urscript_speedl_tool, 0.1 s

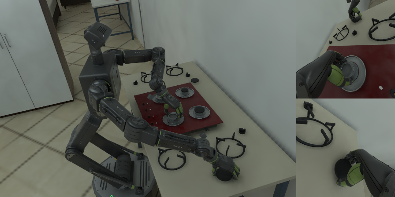R 250 969 746, 1 100 0, 100 -1 -3, 72, tips 15 3 125, 21 90 126, 3 89 125, -13 87 122, -28 92 108. L 44 906 1129, -1 100 0, -85 0 52, 53, tips 15 -12 125, 21 -81 125, 4 -81 126, -13 -74 122, -27 -76 109. Base. Camera 983, -6 56 83, 99 11 0

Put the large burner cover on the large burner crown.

speedl(in_tool([0.000, 0.000, 0.000, 0.00, 0.00, 0.00]), a=5) # right
rq_move(108) # right
set_thumb([0.000, 0.026, 0.002]) # right
set_index([-0.001, -0.012, 0.005]) # right
set_middle([0.001, -0.011, 0.002]) # right
set_ring([0.000, 0.000, 0.000]) # right
set_little([0.000, 0.000, 0.000]) # right
speedl(in_tool([0.000, 0.000, 0.000, 0.00, 0.00, 0.00]), a=5) # left
rq_move(153) # left
set_thumb([0.000, 0.000, 0.000]) # left
set_index([0.000, 0.000, 0.000]) # left
set_middle([0.000, 0.000, 0.000]) # left
set_ring([0.000, 0.000, 0.000]) # left
set_little([0.000, 0.000, 0.000]) # left
set_base([0.000, 0.000, 0.00])
